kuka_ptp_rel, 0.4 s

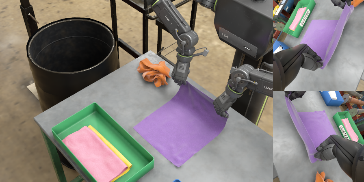R joints 119 29 -129 133 74 -52 81, 361 -68 930, -30 -15 -94, 85 41 -33, 0, tips 11 34 105, 18 44 106, 3 41 107, -11 38 103, -23 40 92. L joints 95 58 -104 138 69 -71 58, 360 149 929, -30 14 -94, -85 41 34, 0, tips 12 -33 105, 17 -43 106, 4 -40 106, -10 -38 102, -23 -40 92. Torso joints 708. Base. Camera 1194 598 1975, -45 -53 -72, -75 66 -1

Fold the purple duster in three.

R: PTP_REL {A1 -7.24, A2 -1.05, A3 1.60, A4 -12.82, A5 5.35, A6 0.01, A7 -12.52}
L: PTP_REL {A1 -2.74, A2 -5.67, A3 -0.61, A4 -13.38, A5 3.25, A6 2.58, A7 -7.83}
